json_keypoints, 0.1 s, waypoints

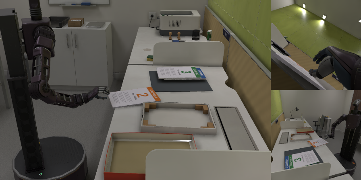R 376 -275 44, 91 -12 -41, 40 -5 91, 26, tips 12 20 104, 18 58 105, 3 59 105, -10 59 102, -23 61 92. Base. Camera -18 -1810 812, 32 85 -42, 93 -36 -1
{"arm": {"points": [267.1, -260.8, 93.4, 366.3, -273.5, 23.2, 385.1, -276.0, 65.5], "thumb": [12.4, 19.6, 104.4], "index": [18.2, 58.3, 105.4], "middle": [3.0, 58.6, 105.0], "ring": [-10.4, 58.9, 102.1], "little": [-23.0, 60.7, 91.6]}, "base": [0.0, 0.0, 0.000]}

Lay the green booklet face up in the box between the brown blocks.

{"arm": {"points": [272.8, -260.3, 143.8, 360.4, -271.7, 59.3, 385.4, -275.1, 98.6], "thumb": [12.5, 18.5, 104.7], "index": [18.2, 58.5, 105.4], "middle": [3.0, 58.1, 105.1], "ring": [-10.1, 59.2, 101.6], "little": [-22.7, 60.7, 92.1]}, "base": [0.0, 0.1, 0.000]}
